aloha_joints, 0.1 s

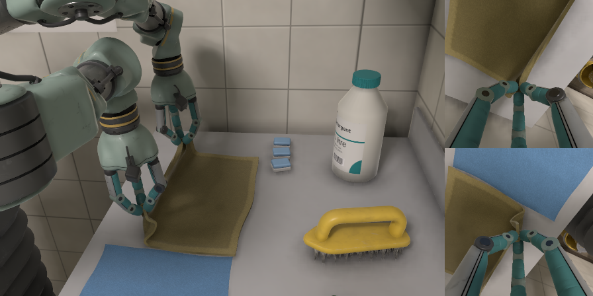R joints 96 -9 -98 91 -118 98 74, 402 143 63, 6 0 -100, -100 7 -6, 3, tips 0 -10 147, 8 5 148, -8 3 148. L joints 113 -18 120 118 64 71 123, 416 372 63, 6 0 -100, -56 -83 -3, 5, tips 0 11 147, 11 -4 147, -7 -5 148. Torso joints 384. Camera 642 -393 507, -15 84 -52, 99 15 -5
[1.974, -0.319, 2.103, 2.063, 1.116, 1.245, 2.145, 0.03, 0.000, 0.011, 0.147, 0.011, -0.004, 0.147, -0.007, -0.005, 0.148, 1.677, -0.148, -1.713, 1.596, -2.058, 1.712, 1.287, 0.02, 0.000, -0.010, 0.147, 0.008, 0.005, 0.148, -0.008, 0.003, 0.148, 0.384]

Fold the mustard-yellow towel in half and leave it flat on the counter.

[1.970, -0.321, 2.093, 1.963, 1.042, 1.276, 2.249, 0.01, 0.000, -0.002, 0.140, -0.009, 0.005, 0.135, 0.012, 0.007, 0.134, 1.686, -0.135, -1.711, 1.504, -2.020, 1.710, 1.181, 0.05, 0.000, 0.005, 0.139, -0.013, -0.007, 0.134, 0.014, -0.008, 0.134, 0.385]
